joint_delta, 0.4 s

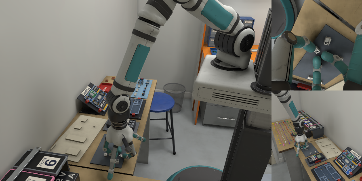R joints -49 49 106 0 25 58, 388 377 12, 0 0 -100, 99 -17 0, 19, tips 0 -17 132, 113 -37 129, 11 14 132, -10 14 133, -113 -37 129. Torso joints 749. Base. Camera 86 924 637, 35 -81 -47, -92 -40 0

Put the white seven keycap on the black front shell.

R500504498500497500499t500501500i500500499m500500500r500499500l500500500 B500500500
